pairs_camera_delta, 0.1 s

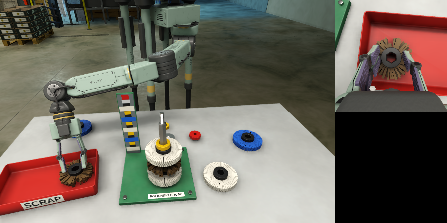R -310 175 689, 20 98 2, -95 19 -25, 50. Base. Camera 563, -3 -84 -54

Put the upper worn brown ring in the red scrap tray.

position x=+0 y=+0 z=+0 rotation rx=+0.1 ry=+0.0 rz=+0.0 grip=+13 | base forward=+0 left=+0 turn_left=+0.0
